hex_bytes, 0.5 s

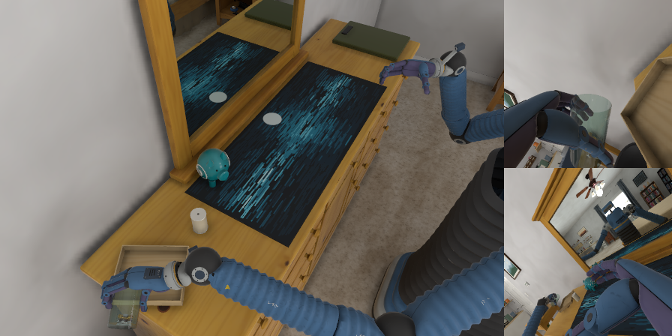R 494 678 973, -54 6 -84, -84 -4 53, 116, tips 15 -27 139, 23 111 142, 6 111 142, -11 111 137. L -297 903 360, -51 82 -27, 86 51 -9, 72, tips 15 2 145, 23 -84 142, 6 -86 143, -11 -84 138. Camera 999, 1 74 67, 100 -1 0

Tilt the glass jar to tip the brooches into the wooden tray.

80080080380180080000080080080080080080080080080080080080080F81084780C725936820800800800800800800800800800800800800
